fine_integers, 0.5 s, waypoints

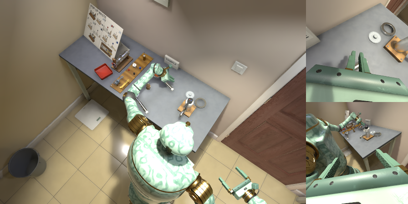R 269 -299 285, 20 91 -36, 97 -24 -7, 110. L 578 423 88, 52 -46 -72, -66 -75 0, 11. Base. Camera -176 -110 1456, 33 32 -89, 74 -67 3
26933,-29906,28489,-16945,-12606,-11010,11000,57789,42337,8838,25129,-9459,10217,1132,0,0,0

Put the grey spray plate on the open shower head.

26948,-29923,28479,-16941,-12602,-11013,11000,60672,31603,7701,22488,-13097,9182,4432,-6,9,0
